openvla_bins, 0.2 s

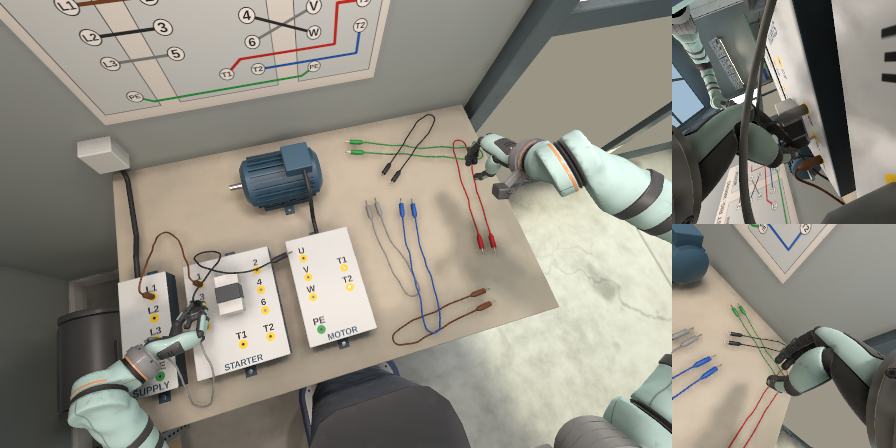R 277 -111 646, -6 33 94, -27 -91 30, 19, tips 13 24 104, 18 55 105, 3 55 105. L -280 166 655, 0 -69 73, -100 1 0, 1, tips 12 -29 104, 13 -49 105, 6 -38 52. Base. Camera 781, 6 -33 -94

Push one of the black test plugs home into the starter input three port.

128 128 128 128 128 128 62 128 128 128 128 128 128 128 128 128 128 128 128 128 128 128 0 129 120 123 130 135 123 128 128 128 128 128 128
